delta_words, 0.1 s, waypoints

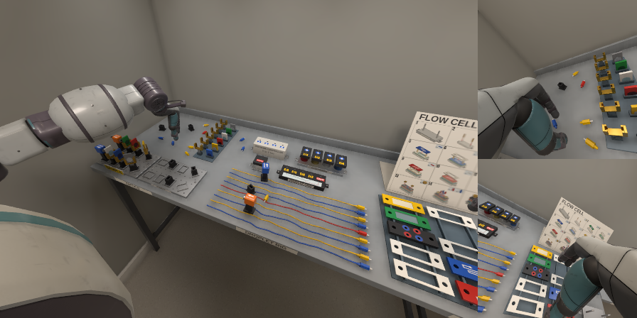R 480 338 184, 0 100 0, 59 0 81, 119, tips 21 -14 152, 30 130 154, 6 130 155. L -282 458 729, 0 100 0, 12 0 -99, 20, tips 22 -30 153, 22 -86 155, 8 -54 93. Base. Head 36 40. Camera 560, 0 64 77, 100 0 0

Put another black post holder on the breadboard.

R right 1 down 1 L right 1 away 13 tipaway 0 close 1t500500500i500500500m500500500 B500500500 E498500
